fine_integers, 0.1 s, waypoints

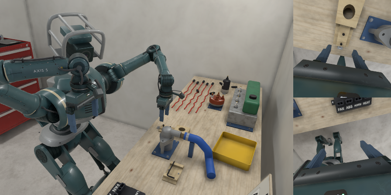R 270 -264 1060, 0 0 -100, 0 -100 0, 110. L 412 203 870, 1 0 -100, -3 -100 0, 66. Base. Camera 735 -789 1480, -36 83 -43, 91 41 3
26958,-26448,105968,-31407,-17,-4,11000,41174,20261,86971,-31409,433,-107,6646,0,0,0

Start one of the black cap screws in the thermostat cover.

26969,-26505,105976,-31412,-18,-10,11000,40994,20694,84209,-31400,291,-71,6646,55,15,-3
